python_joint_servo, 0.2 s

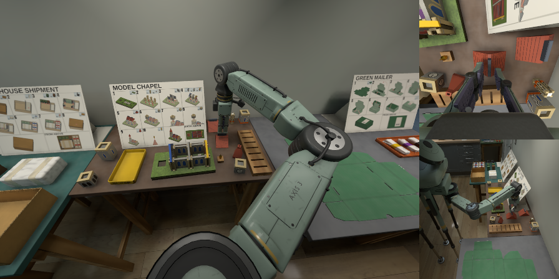R joints 57 102 -79 89 101 -101 -53, 758 -115 936, 0 0 -100, 100 -7 0, 22. Torso joints 611. Base. Head -5 43. Camera 239 -7 1346, 73 -7 -68, -9 -100 0
arm.servo_j([1.003, 1.773, -1.386, 1.545, 1.768, -1.759, -0.921])
arm.gripper.move(0.022)
torso.move(0.611)
base.move(0.000, 0.000, 0.000)
head.move(-0.089, 0.746)

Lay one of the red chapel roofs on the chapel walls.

arm.servo_j([1.006, 1.756, -1.396, 1.558, 1.753, -1.747, -0.917])
